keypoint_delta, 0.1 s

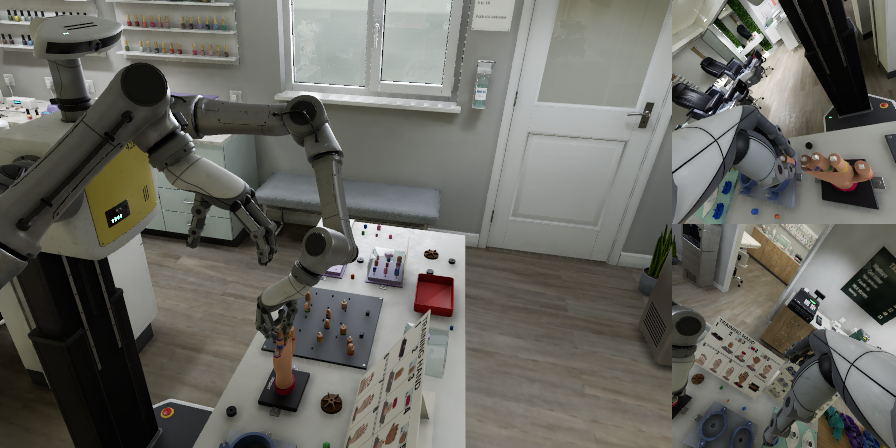R -156 379 607, 0 100 0, 97 0 -24, 104, tips 9 -10 133, 25 112 135, 7 113 135, -11 113 131. L -121 730 802, 3 100 -7, 96 0 29, 8, tips 16 -37 134, 26 -60 135, 7 -62 136, -11 -46 61. Base. Camera 951, 1 49 87, 100 -1 0

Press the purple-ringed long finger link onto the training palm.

R500500500501500500501500500 L493522498491500496506500502t497493498i500502500m500505498r500500500 B500500500
